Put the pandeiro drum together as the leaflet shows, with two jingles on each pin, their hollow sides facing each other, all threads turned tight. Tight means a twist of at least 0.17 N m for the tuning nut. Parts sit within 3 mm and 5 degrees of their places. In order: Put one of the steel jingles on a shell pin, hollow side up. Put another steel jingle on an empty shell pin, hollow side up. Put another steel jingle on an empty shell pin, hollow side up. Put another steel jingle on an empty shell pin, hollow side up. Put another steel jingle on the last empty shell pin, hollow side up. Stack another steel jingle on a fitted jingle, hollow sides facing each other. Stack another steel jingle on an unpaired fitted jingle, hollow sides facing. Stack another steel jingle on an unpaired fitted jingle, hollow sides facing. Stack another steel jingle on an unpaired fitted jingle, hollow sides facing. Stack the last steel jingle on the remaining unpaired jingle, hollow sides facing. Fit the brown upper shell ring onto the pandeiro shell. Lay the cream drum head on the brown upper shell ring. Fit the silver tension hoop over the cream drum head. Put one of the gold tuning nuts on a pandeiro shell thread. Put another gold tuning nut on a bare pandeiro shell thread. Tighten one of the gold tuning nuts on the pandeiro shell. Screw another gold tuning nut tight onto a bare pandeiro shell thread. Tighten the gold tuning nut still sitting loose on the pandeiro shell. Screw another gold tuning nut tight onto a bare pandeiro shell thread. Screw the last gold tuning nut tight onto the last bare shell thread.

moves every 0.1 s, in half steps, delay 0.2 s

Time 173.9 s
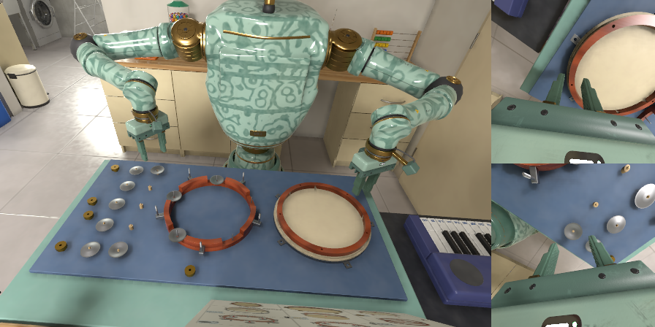C538 R435629422500600500435500424056e381565470 L588629390500600500407500462032e645572435

R500560500
R500552500
R500538502
R500518502
hold
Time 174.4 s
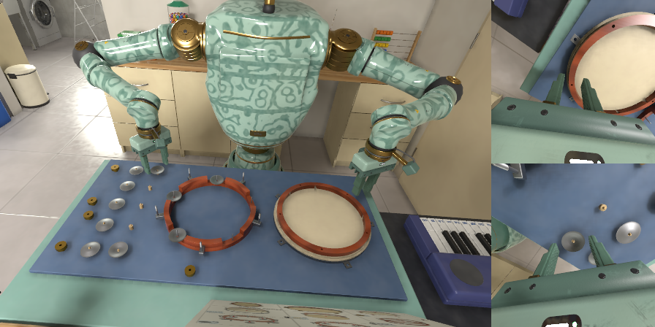C538 R435643422500600500435500424056e382570468 L588629390500600500407500462032e645572435

R500500500
R500500500500500500460
R500500500500500500460
R500498500500500500460
R500498500500500500490
R500498500500500500490
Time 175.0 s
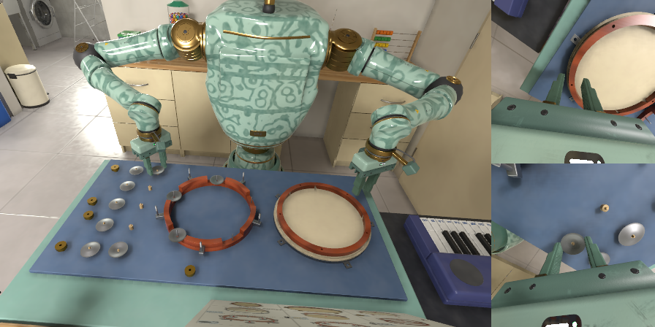C538 R435644422500600500435500424041e382571468 L588629390500600500408500462032e645572435

R502500502500500500490
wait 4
R500474500
R504448500
R517426493
R537424485
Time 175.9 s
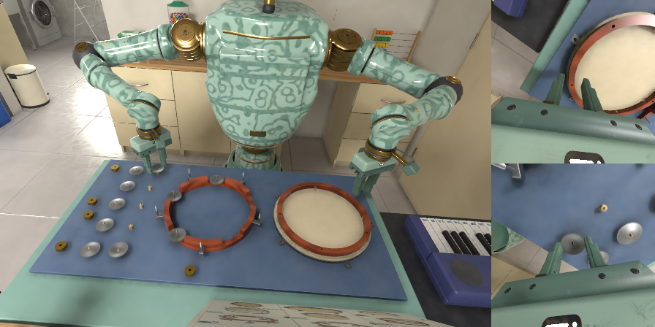C538 R435641421500600500435500424041e382571468 L588629390500600500407500462032e645572435

R569450472
R594482460
R608498453
R612498453
R610498455
